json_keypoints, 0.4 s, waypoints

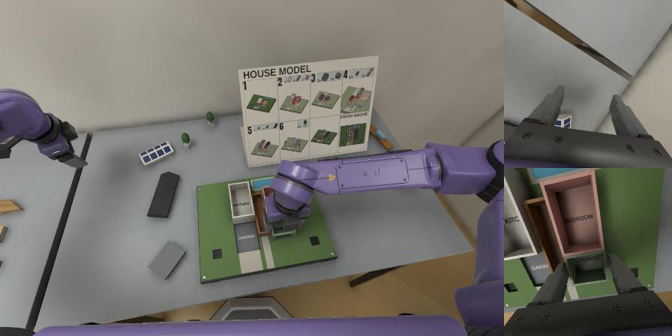R 346 -86 860, 0 1 -100, 14 -99 0, 68. L 545 482 933, 31 16 -94, 81 46 35, 76. Base. Head -1 55. Camera 122 -2 1434, 57 -1 -82, -3 -100 0
{"right": {"points": [345.6, -86.5, 980.0, 339.6, -42.3, 860.2, 352.2, -129.5, 859.8]}, "left": {"points": [507.0, 463.2, 1045.0, 583.6, 504.8, 949.5, 505.5, 460.1, 915.7]}, "base": [0.0, 0.0, 0.000], "head": [-0.025, 0.959]}

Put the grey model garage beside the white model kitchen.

{"right": {"points": [347.4, -91.8, 1005.5, 341.0, -47.7, 885.6, 355.2, -134.7, 885.3]}, "left": {"points": [506.8, 463.4, 1045.1, 583.4, 504.9, 949.6, 505.3, 460.2, 915.9]}}
